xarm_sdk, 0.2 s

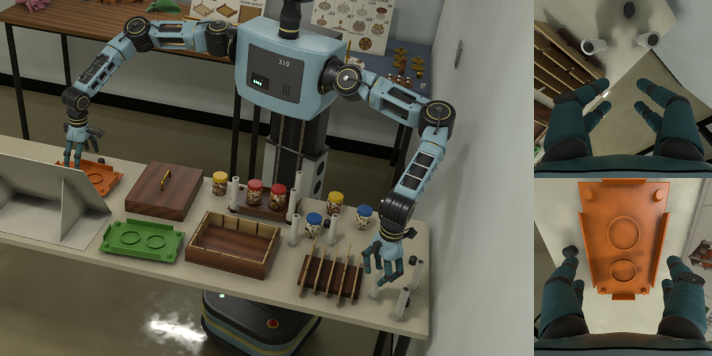R 420 -538 96, 0 0 -100, 96 29 0, 112, tips 19 -66 131, 19 66 131, -19 66 131, -19 -67 131. L 385 535 164, -1 -1 -100, 46 89 -1, 35, tips 19 25 131, 19 -26 131, -19 -25 131, -19 25 131. Base. Camera 1589 829 1247, -72 -40 -56, -53 84 9
right.set_servo_cartesian([419.6, -538.5, 96.2, -180.0, -0.1, 107.0])
right.set_gripper_position(850)
right.move_thumb(18.6, -66.4, 131.0)
right.move_index(18.6, 65.5, 131.2)
right.move_middle(-18.6, 66.2, 130.9)
right.move_ring(-18.6, -66.6, 130.9)
left.set_servo_cartesian([384.8, 535.1, 163.6, -179.4, 0.0, 152.6])
left.set_gripper_position(264)
left.move_thumb(18.5, 25.4, 131.5)
left.move_index(18.6, -25.5, 131.4)
left.move_middle(-18.6, -25.0, 131.0)
left.move_ring(-18.6, 24.9, 131.0)
base.move(0.0, 0.0, 0.0)

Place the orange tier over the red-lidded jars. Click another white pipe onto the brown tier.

right.set_servo_cartesian([419.7, -538.6, 96.2, -180.0, 0.0, 107.0])
right.move_index(18.6, 65.6, 131.3)
right.move_middle(-18.6, 66.1, 131.0)
left.set_servo_cartesian([366.0, 583.9, 156.6, -179.9, -0.1, 155.7])
left.set_gripper_position(265)
left.move_thumb(18.5, 25.3, 131.5)
left.move_index(18.6, -26.1, 131.3)
left.move_middle(-18.6, -24.9, 131.0)
left.move_ring(-18.6, 24.3, 131.1)
base.move(0.2, 0.0, 0.0)
